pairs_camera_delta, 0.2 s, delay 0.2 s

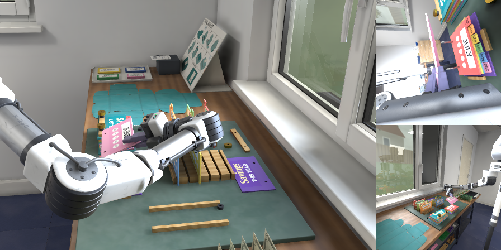R -149 43 1069, -87 17 46, 39 81 44, 4. Base. Camera 627, 2 -92 -40

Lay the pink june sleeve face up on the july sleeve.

position x=-12 y=+29 z=+12 rotation rx=-1.5 ry=-3.8 rz=+8.1 grip=-4
